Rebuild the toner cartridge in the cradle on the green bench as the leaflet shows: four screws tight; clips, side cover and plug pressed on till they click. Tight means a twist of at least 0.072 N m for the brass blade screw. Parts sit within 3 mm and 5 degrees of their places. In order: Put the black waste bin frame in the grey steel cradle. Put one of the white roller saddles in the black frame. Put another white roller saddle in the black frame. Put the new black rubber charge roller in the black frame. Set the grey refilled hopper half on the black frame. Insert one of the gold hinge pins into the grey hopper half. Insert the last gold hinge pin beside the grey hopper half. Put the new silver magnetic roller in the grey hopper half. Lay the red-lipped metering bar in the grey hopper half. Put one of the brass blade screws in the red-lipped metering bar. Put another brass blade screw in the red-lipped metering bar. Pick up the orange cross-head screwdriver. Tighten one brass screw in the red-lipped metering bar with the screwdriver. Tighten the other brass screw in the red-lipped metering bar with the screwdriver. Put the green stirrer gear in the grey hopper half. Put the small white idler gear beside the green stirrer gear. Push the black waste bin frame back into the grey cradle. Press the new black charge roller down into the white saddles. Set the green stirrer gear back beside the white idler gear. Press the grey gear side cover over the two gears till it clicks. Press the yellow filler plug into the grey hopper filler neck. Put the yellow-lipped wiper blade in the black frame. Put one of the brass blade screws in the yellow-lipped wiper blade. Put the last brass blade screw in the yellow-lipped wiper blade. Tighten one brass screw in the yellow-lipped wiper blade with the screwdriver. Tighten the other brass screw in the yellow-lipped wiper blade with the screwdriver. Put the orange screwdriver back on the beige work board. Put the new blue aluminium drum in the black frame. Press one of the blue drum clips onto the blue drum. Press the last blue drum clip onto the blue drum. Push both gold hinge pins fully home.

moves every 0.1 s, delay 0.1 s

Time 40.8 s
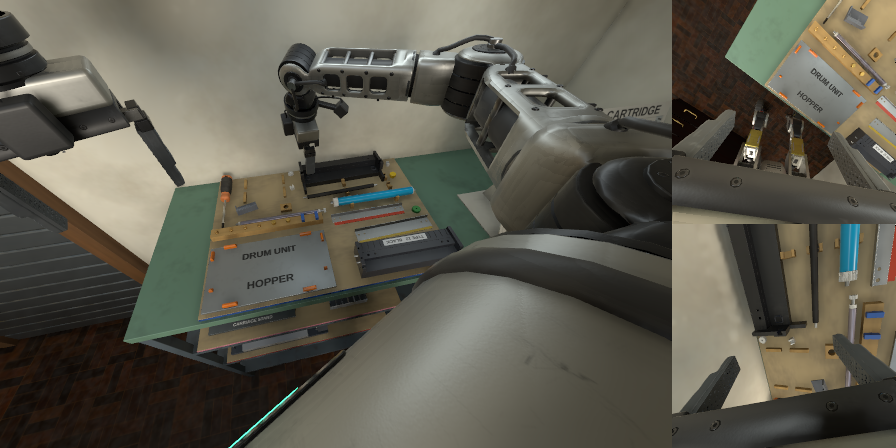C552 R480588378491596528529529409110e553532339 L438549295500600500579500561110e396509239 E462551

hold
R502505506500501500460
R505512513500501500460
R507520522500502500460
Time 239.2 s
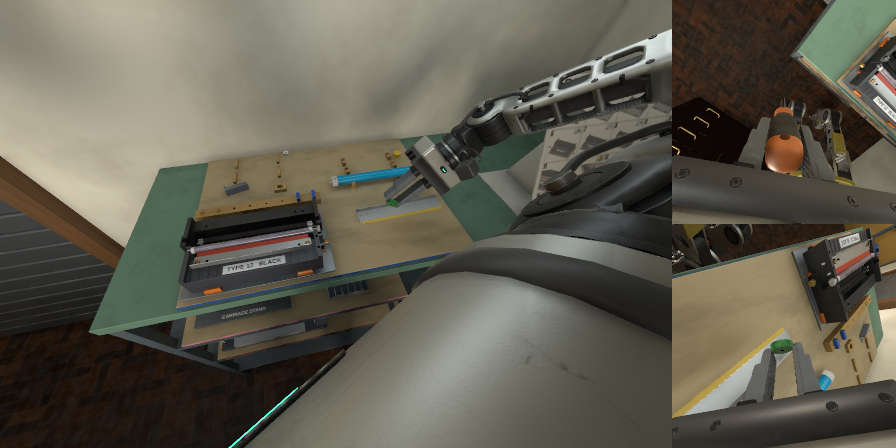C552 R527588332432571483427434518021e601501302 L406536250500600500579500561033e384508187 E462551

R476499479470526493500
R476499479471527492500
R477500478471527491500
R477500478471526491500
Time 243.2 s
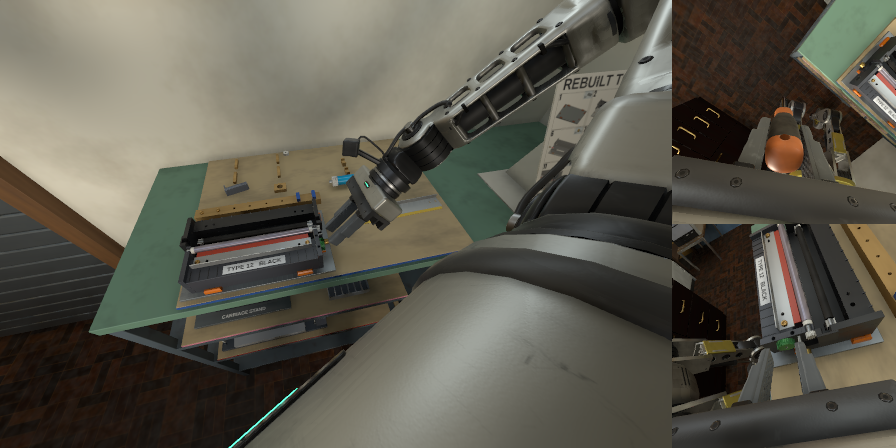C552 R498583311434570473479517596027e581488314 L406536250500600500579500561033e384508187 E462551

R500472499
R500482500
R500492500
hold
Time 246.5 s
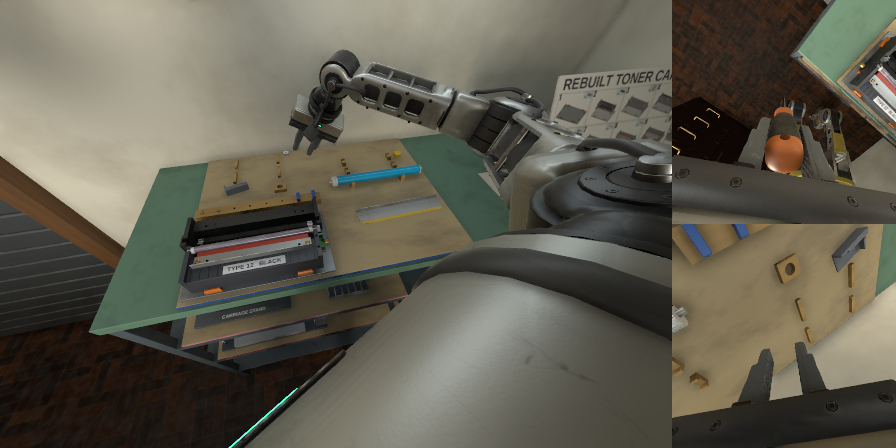C552 R476584381463587532407463494027e559546336 L406536250500600500579500561033e384508187 E462551

R481499523511509484500e452485510
R482496520510508487500e457485506
R483491519511508489500e460485503
R486487517512507490500e464484501
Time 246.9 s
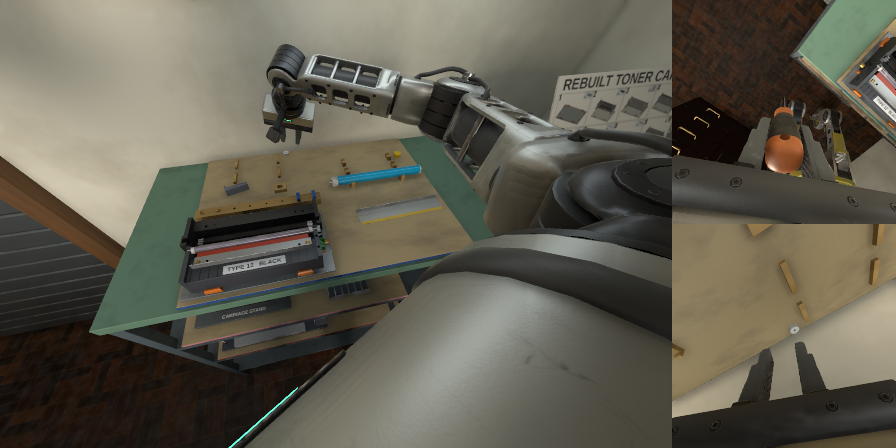C552 R468583391487586549401484502027e540540339 L406536250500600500579500561033e384508187 E462551

R488483515512506491500e469485499
R491482513511505492500e472486498
R493482511510505493500e477487497
R494483509509504495500e482488497
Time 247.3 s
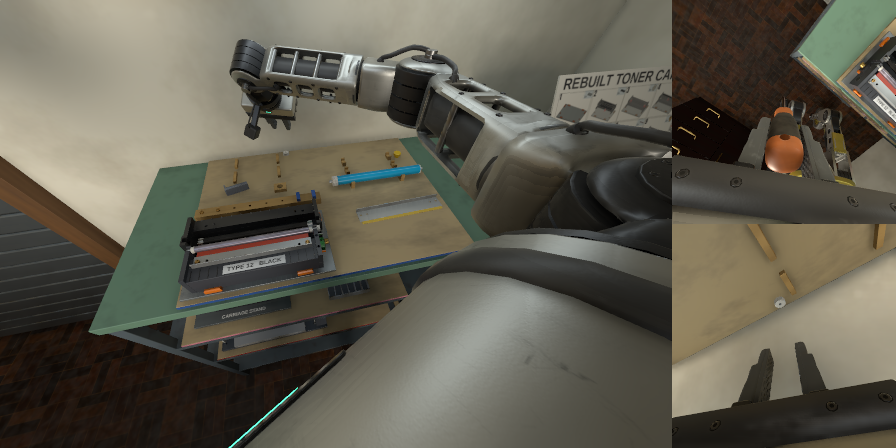C552 R463576397503577563400497509027e528533338 L406536250500600500579500561033e384508187 E462551

R496486506507503497500
R497490504505502498500
R499496502
hold
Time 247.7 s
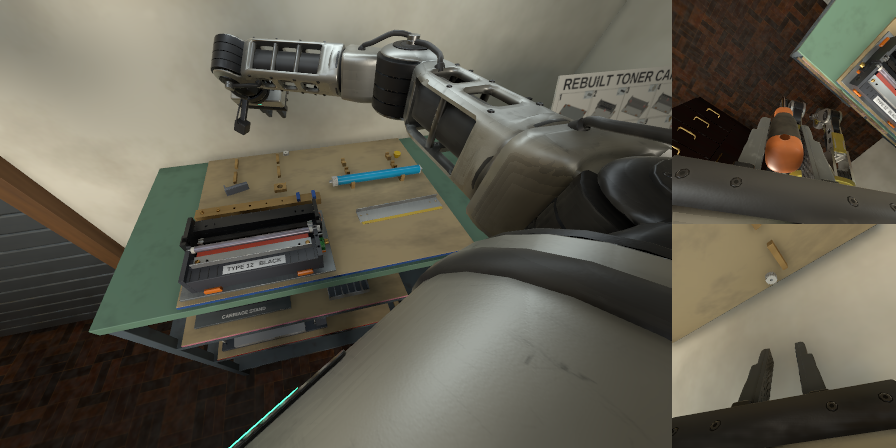C552 R461571399509571570401500513027e524531337 L406536250500600500579500561033e384508187 E462551

hold
hold
hold
R502504490
R505511480
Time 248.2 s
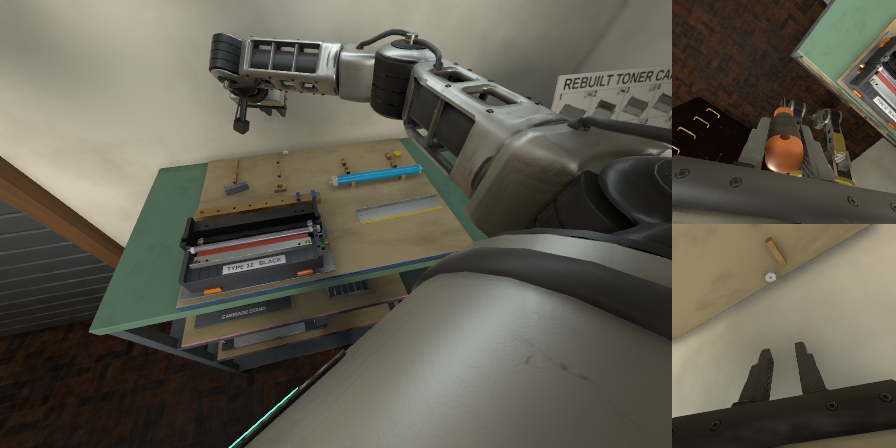C552 R461571399509571570401500513027e525531338 L406536250500600500579500561033e384508187 E462551

R507524472
R507536474
R501541496
R495538520
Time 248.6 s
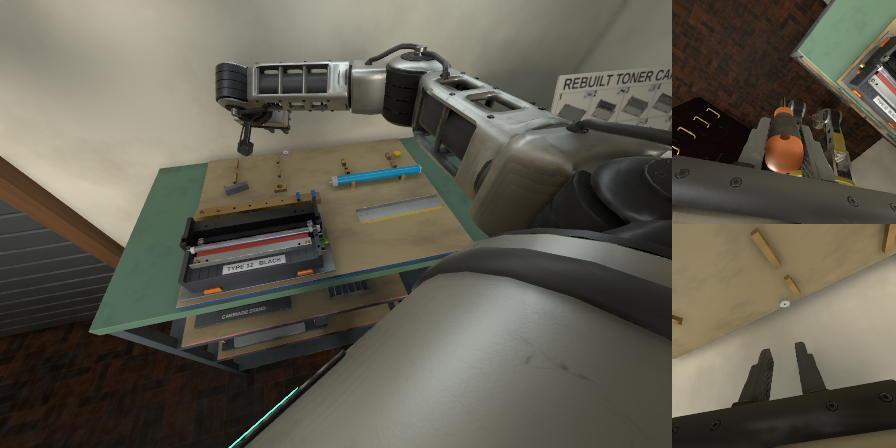C552 R463582389509571570401500513027e529537338 L406536250500600500579500561033e384508187 E462551

R493526528
R495514522
R498505512
hold
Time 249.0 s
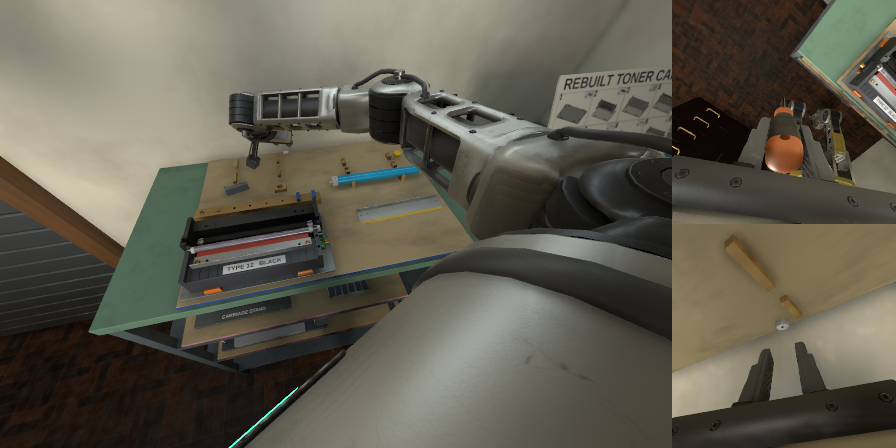C552 R461592399510571570401500513027e523541336 L406536250500600500579500561033e384508187 E462551

R499499501
hold
hold
R500505502500500500497
R500511504500500500497
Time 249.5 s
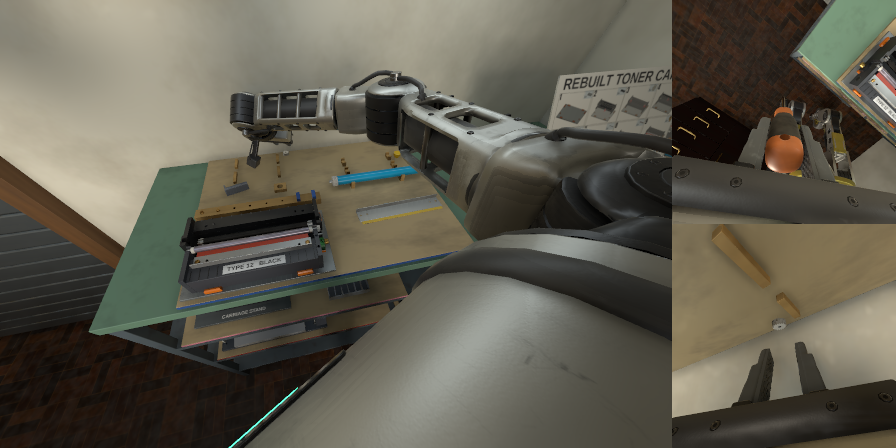C552 R461593400509571570401500513024e523541336 L406536250500600500579500561033e384508187 E462551

R500513504
R501511503
R501506502
hold
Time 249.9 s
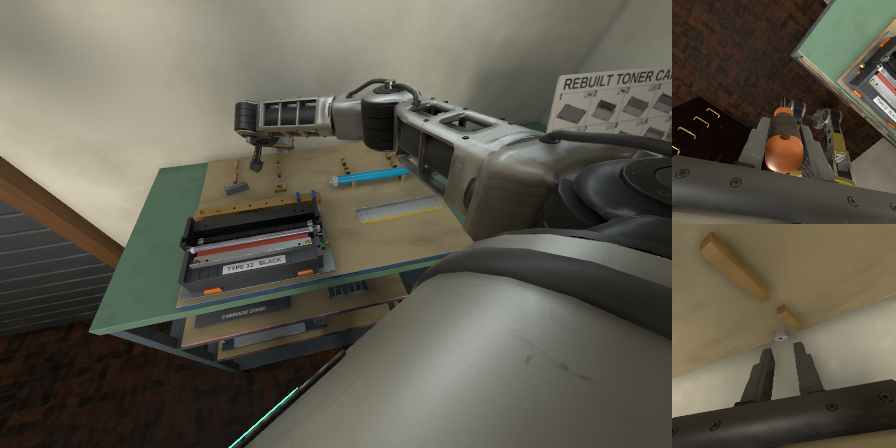C552 R461597401509571570401500513024e521543335 L406536250500600500579500561033e384508187 E462551

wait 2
R500501500
R500503501
R500506502
R500506502
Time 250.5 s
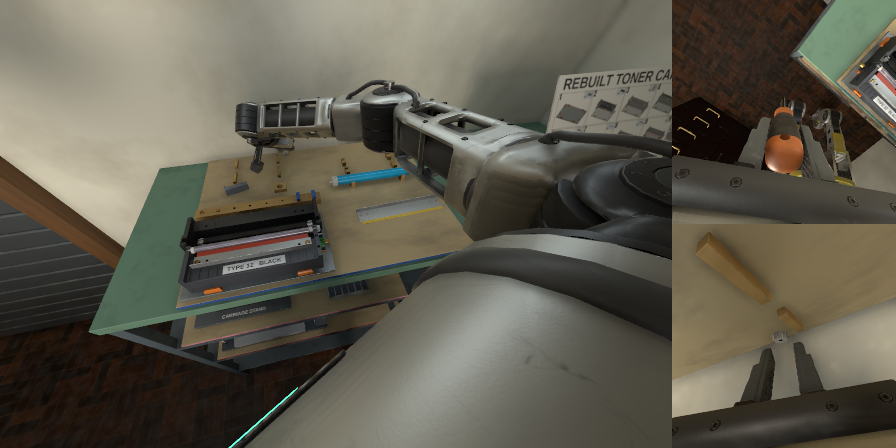C552 R461598402509571570401500513024e521544335 L406536250500600500579500561033e384508187 E462551

R500506501
R500505501
R500504501
hold
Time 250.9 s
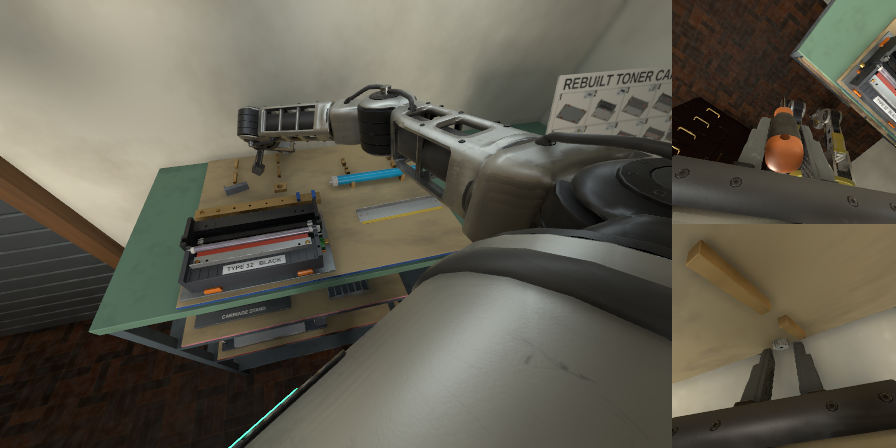C552 R461600402509571570401500513024e520545334 L406536250500600500579500561033e384508187 E462551

hold
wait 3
R501499500
hold
hold
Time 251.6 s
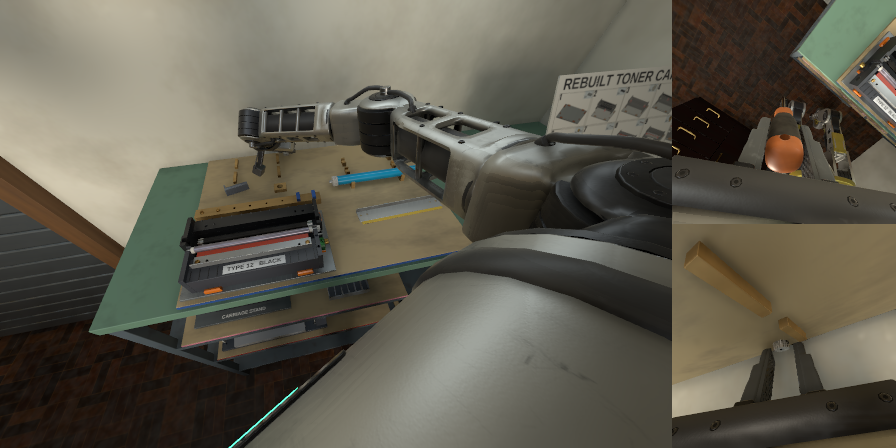C552 R462600402509571570401500513024e521545334 L406536250500600500579500561033e384508187 E462551

R500500500
hold
R500500500500500500476
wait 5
R501491499500500501500
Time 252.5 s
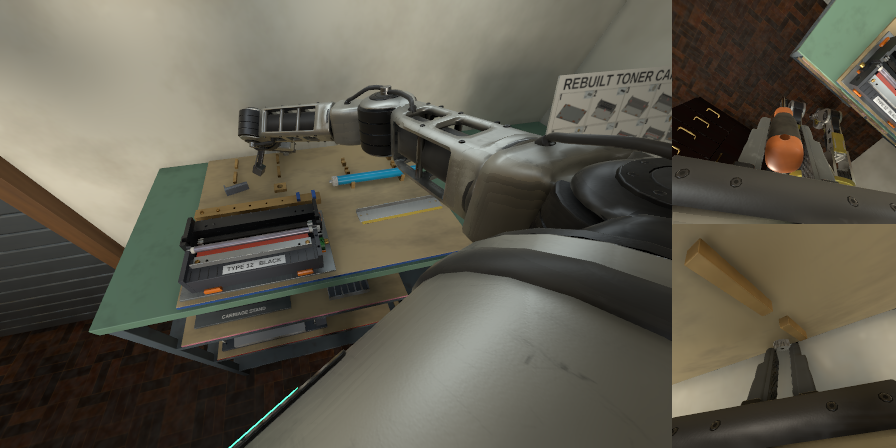C552 R462600402509571570401500513015e520545334 L406536250500600500579500561033e384508187 E462551

R502482496498501504500
R506477487492505511500
R511476477486509518500
R514477469481513523500
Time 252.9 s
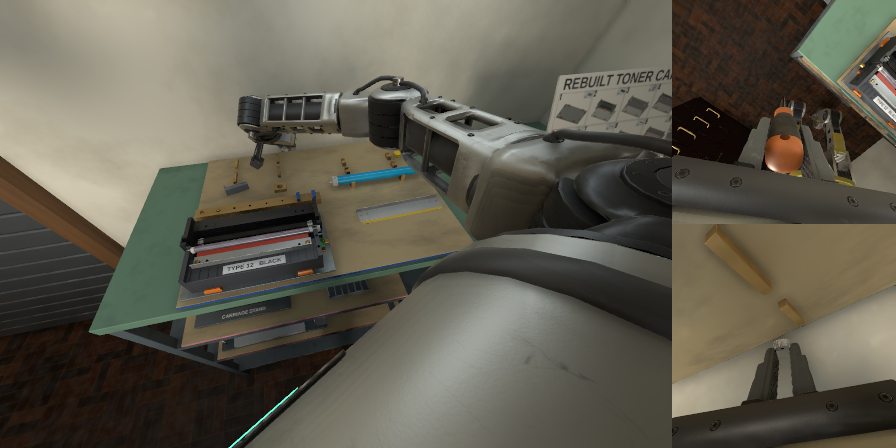C552 R463593398504577564402490518015e530541338 L406536250500600500579500561033e384508187 E462551

R516479464478515525500
R518485459476516524500e545497502
R520491456474517522500
R521497455472518519500
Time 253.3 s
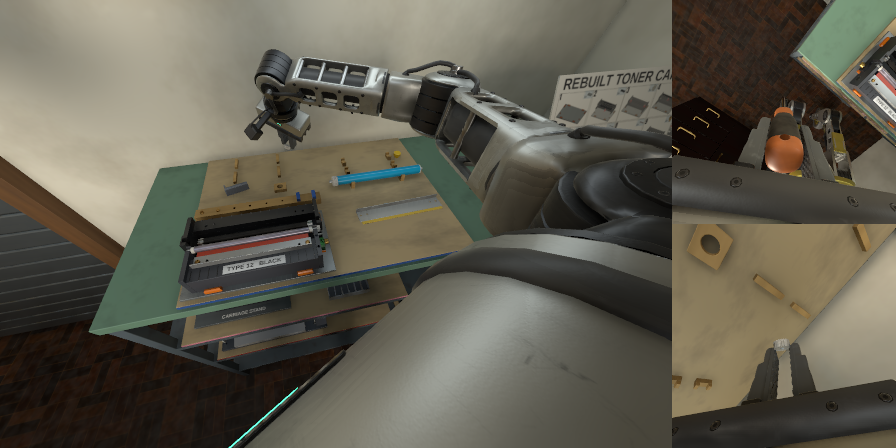C552 R470585382485591539417468545015e549540339 L406536250500600500579500561033e384508187 E462551

R521500454471518518500
R521501453470518516500
R522500452469518514500
R523500452467517512500
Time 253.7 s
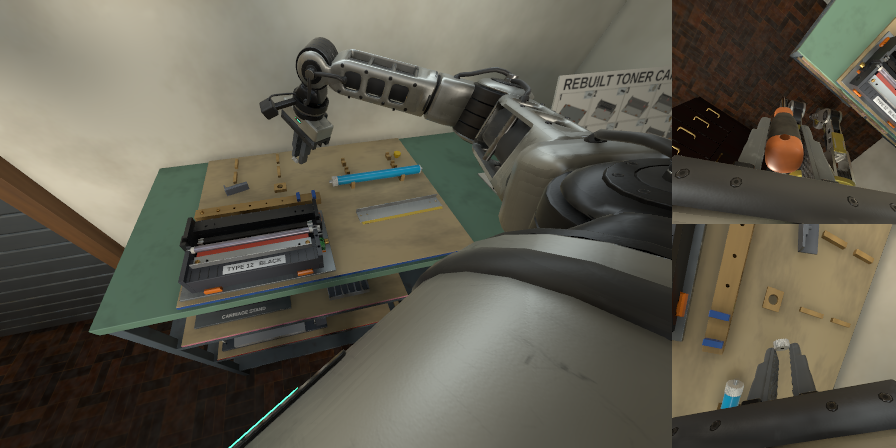C552 R479584363468594505441475577015e567543335 L406536250500600500579500561033e384508187 E462551

R523499452466517509500
R523498452465516506500
R522498452465515505500
R522498453464514504500
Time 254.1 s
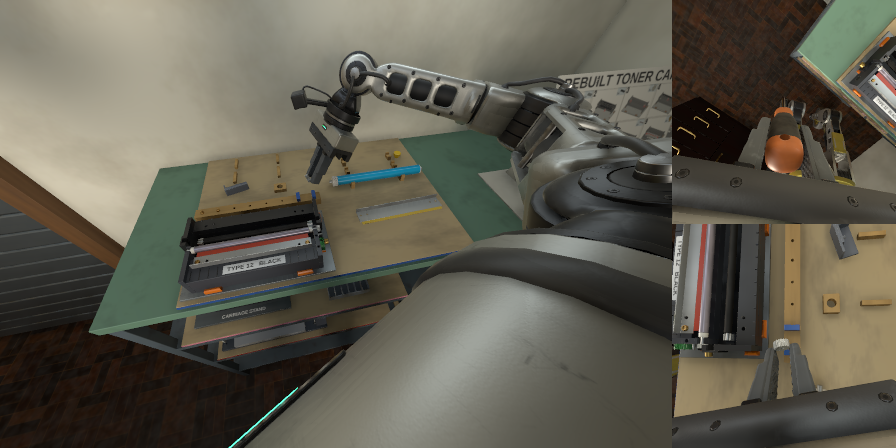C552 R489584343454584471463511592015e582542327 L406536250500600500579500561033e384508187 E462551

R523499454464514502500
R523503456464512499500
R521507458465509497500
R513513465470507497500
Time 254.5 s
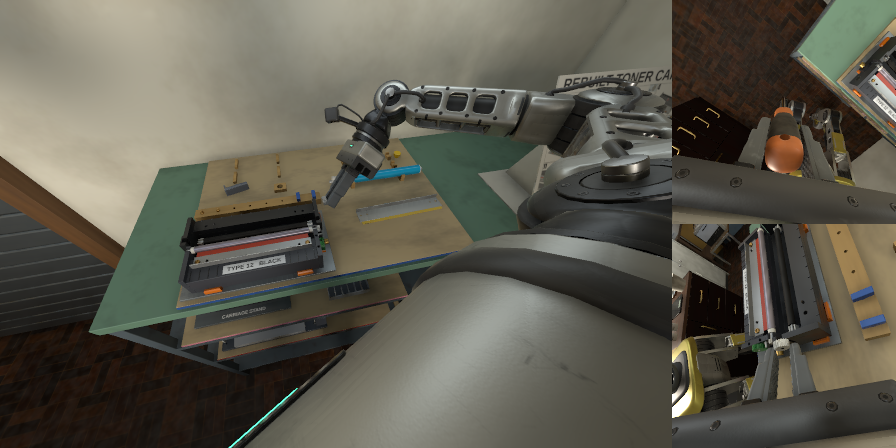C552 R499584323445561443480557580015e592539320 L406536250500600500579500561033e384508187 E462551

R504517474478505497500
R496517485488502498500
R492515494
R494509498
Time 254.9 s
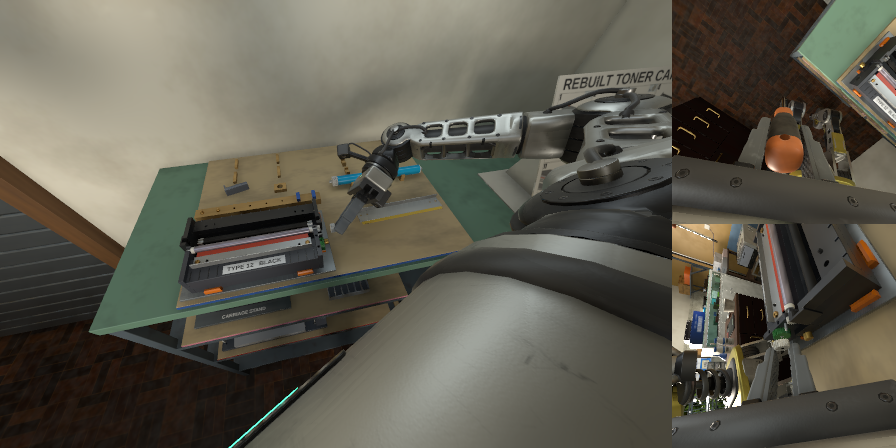C552 R500591314443545432486577562015e591542320 L406536250500600500579500561033e384508187 E462551

hold
hold
R500500501
hold
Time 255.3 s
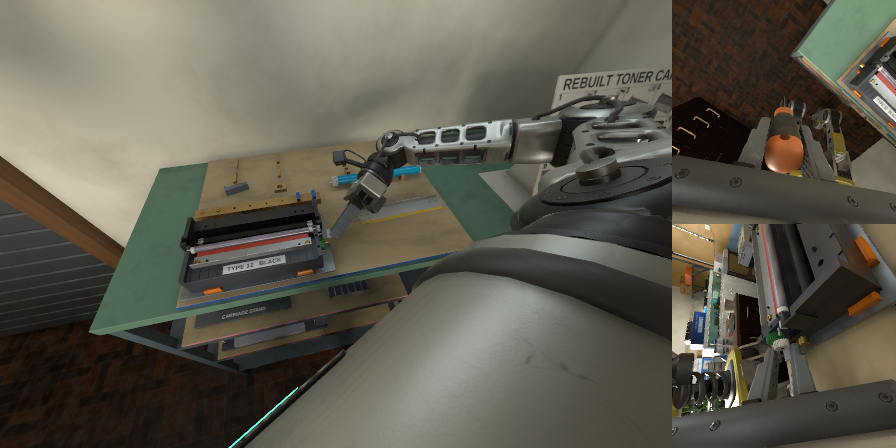C552 R499592314443545432486577563015e591543321 L406536250500600500579500561033e384508187 E462551

R498500500
R497500498
R495500498
R494500499
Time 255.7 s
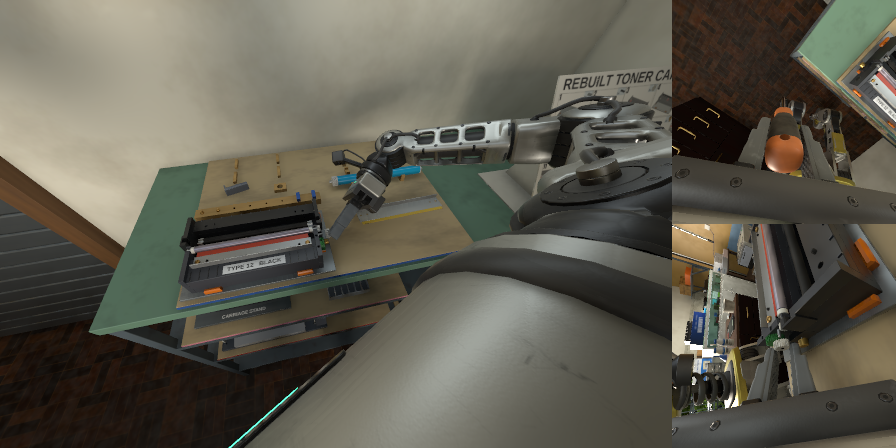C552 R498592313443546432486577563015e590544321 L406536250500600500579500561033e384508187 E462551

R494500499
R495500499
R495500498
R495500498
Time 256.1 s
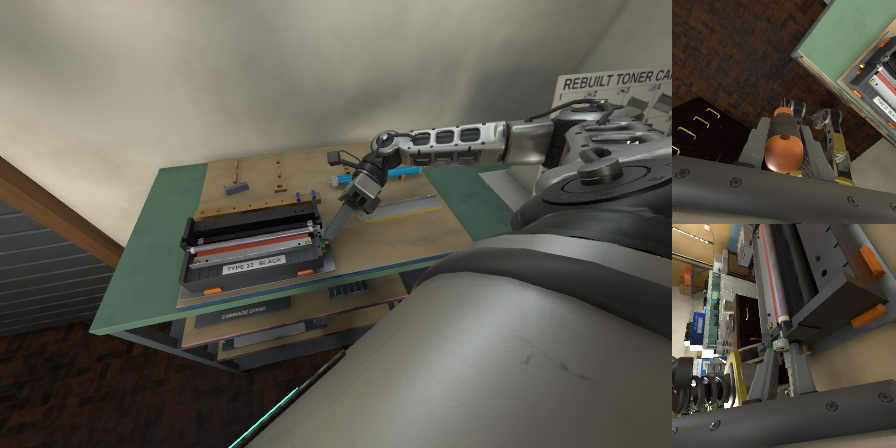C552 R495592313443546432486577563015e589545322 L406536250500600500579500561033e384508187 E462551

R496500499
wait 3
R500500500
hold
hold
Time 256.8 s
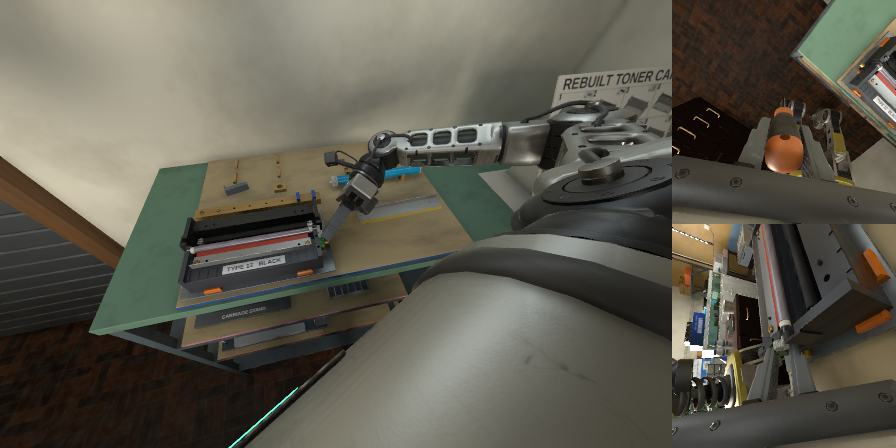C552 R494592313443546432486577563015e589545322 L406536250500600500579500561033e384508187 E462551

hold
R499500500500500500510
R499500500500500500505
hold
hold
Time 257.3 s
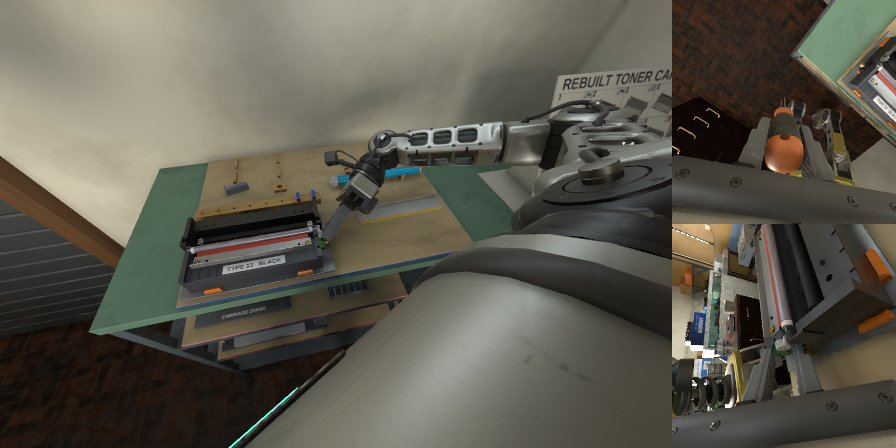C552 R494592313443546432486577563019e589545322 L406536250500600500579500561033e384508187 E462551

hold
hold
R500501500
hold
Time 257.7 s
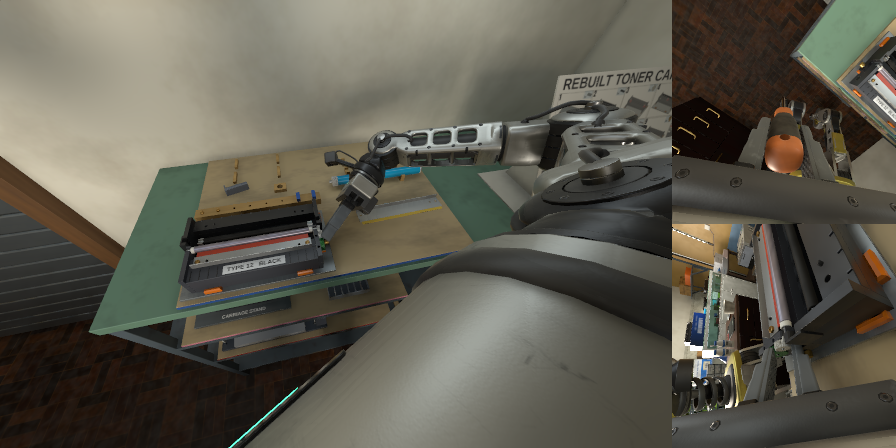C552 R494592313443546432486577563019e589545322 L406536250500600500579500561033e384508187 E462551

hold
hold
hold
hold
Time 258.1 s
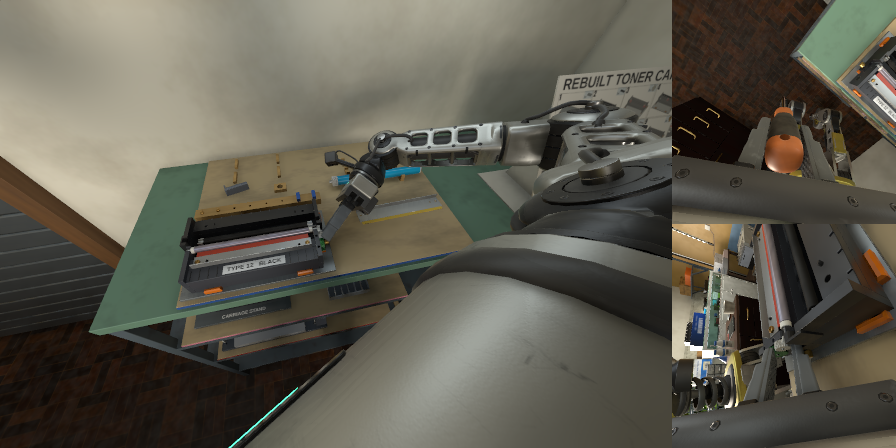C552 R494592313443545432486577563019e589545322 L406536250500600500579500561033e384508187 E462551

R504497506
R508492511
R510480512
R508469510
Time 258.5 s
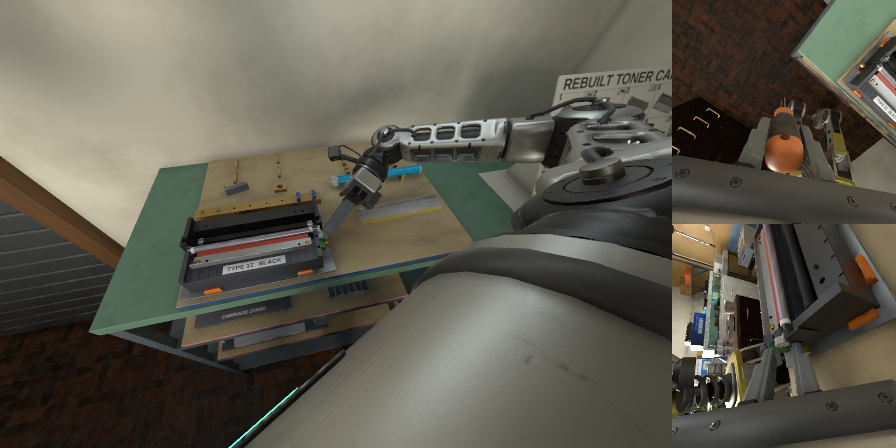C552 R497588316443546432486577563020e590543321 L406536250500600500579500561033e384508186 E462551

R504462505
R500461499
R498468497
R498479498
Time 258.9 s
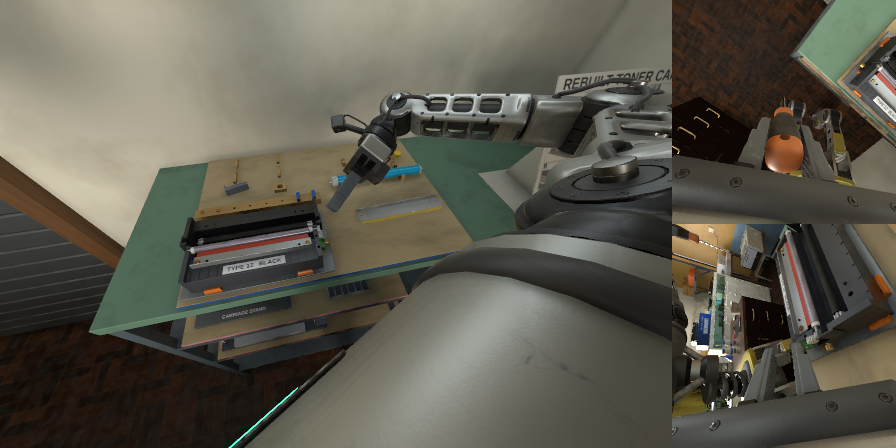C552 R498573317443546432486576563020e592538320 L406536250500600500579500561033e384508187 E462551

R499490499
R500497499
hold
R500500500
hold
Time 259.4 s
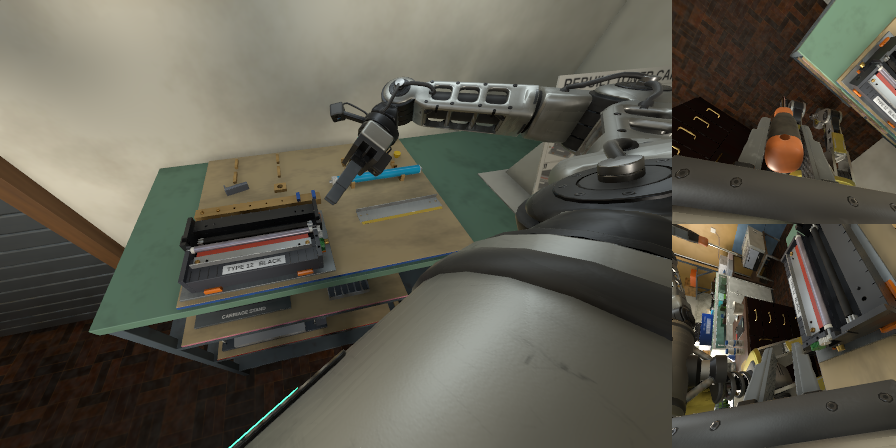C552 R498570317443546432486577563020e592537320 L406536250500600500579500561033e384508187 E462551

hold
hold
R499501500
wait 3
R500498500 L500498500
R500492500e501491500 L500492500e500492500
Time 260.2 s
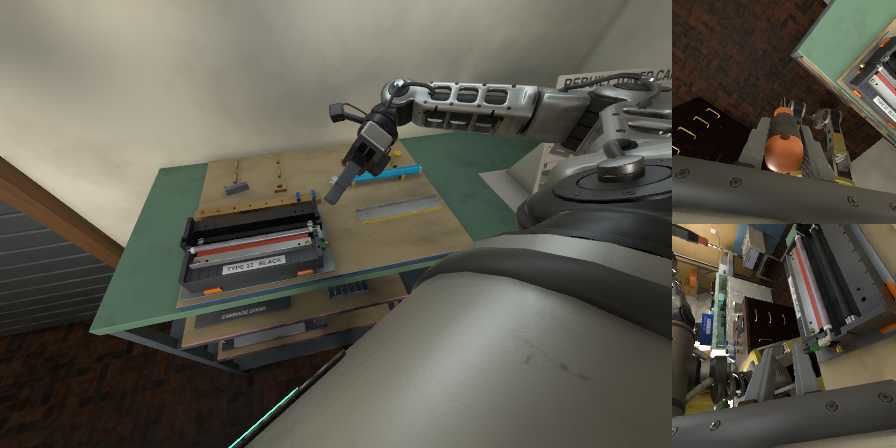C552 R497570317443546432486577563020e592538320 L406536250500600500579500561033e384508187 E462551

R500483500e501483500 L500483500e500483500
R500477500e501478499 L500476500e500478501
R500473500e501477500 L500473500e500476501
R500475500e501477500 L500475500e500477501
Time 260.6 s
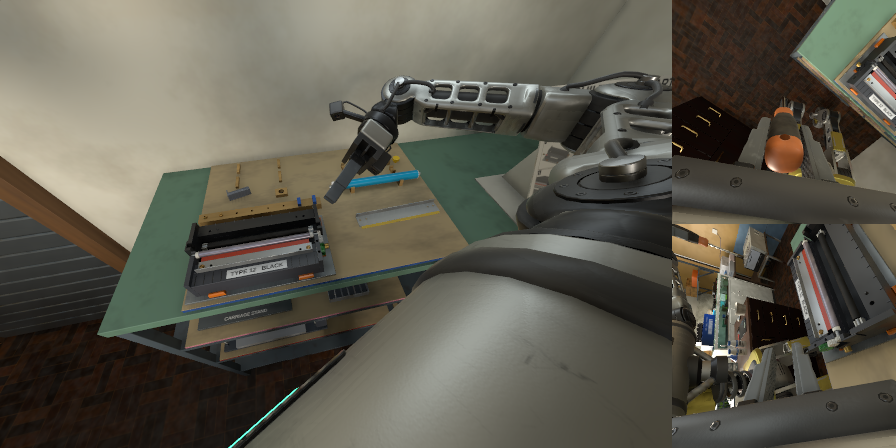C552 R497569317443546432486577563020e592536320 L406535250500600500579500561033e384506187 E462551

R500477500e501478500 L500477500e500478500
R500480500e500479500 L500480500e500479500
R500481500e500479500 L500481500e500479499
R500485500e500480500 L500485500e500481498
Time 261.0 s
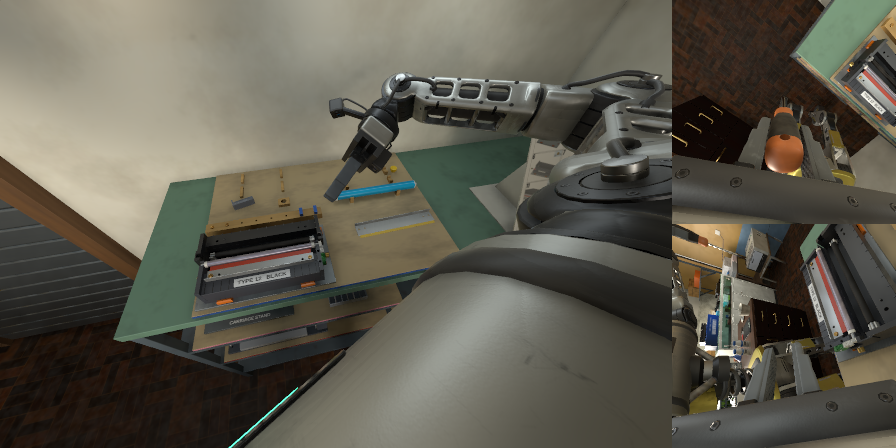C552 R497569317443546432486576563020e592536320 L406535250500600500579500561033e384506187 E462551

Re500488500 L500492500e500488499
Le500496500
hold
hold
